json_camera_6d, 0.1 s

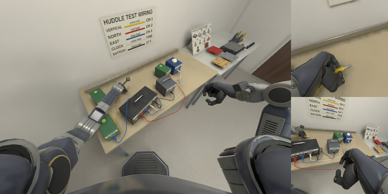R 292 9 479, -34 55 76, -2 -81 58, 9, tips 18 30 106, 18 64 108, 6 43 74, -10 40 66, -21 39 60. L -186 -70 901, 33 31 89, 64 62 -45, 2, tips 18 -34 106, 19 -58 107, 7 -44 66, -10 -40 59, -21 -39 54. Base. Camera 699, 0 -58 -81
{"right": {"position": [0.292, 0.009, 0.479], "rotation": [-0.940, -0.187, -0.287, -0.016, -0.813, 0.582], "gripper": 0.009, "thumb": [0.018, 0.030, 0.106], "index": [0.018, 0.064, 0.108], "middle": [0.006, 0.043, 0.074], "ring": [-0.010, 0.040, 0.066], "little": [-0.021, 0.039, 0.060]}, "left": {"position": [-0.186, -0.070, 0.901], "rotation": [0.696, -0.718, -0.007, 0.639, 0.624, -0.450], "gripper": 0.002, "thumb": [0.018, -0.034, 0.106], "index": [0.019, -0.058, 0.107], "middle": [0.007, -0.044, 0.066], "ring": [-0.010, -0.040, 0.059], "little": [-0.021, -0.039, 0.054]}, "base": [0.000, 0.000, 0.000]}

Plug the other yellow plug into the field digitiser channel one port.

{"right": {"position": [0.292, 0.009, 0.479], "rotation": [-0.940, -0.187, -0.287, -0.016, -0.813, 0.582], "gripper": 0.009, "thumb": [0.018, 0.030, 0.106], "index": [0.017, 0.065, 0.107], "middle": [0.006, 0.043, 0.075], "ring": [-0.010, 0.040, 0.066], "little": [-0.021, 0.039, 0.060]}, "left": {"position": [-0.186, -0.080, 0.889], "rotation": [0.696, -0.718, -0.008, 0.639, 0.624, -0.450], "gripper": 0.000, "thumb": [0.018, -0.035, 0.105], "index": [0.019, -0.054, 0.105], "middle": [0.007, -0.044, 0.064], "ring": [-0.010, -0.041, 0.058], "little": [-0.021, -0.040, 0.052]}, "base": [0.000, 0.000, 0.000]}
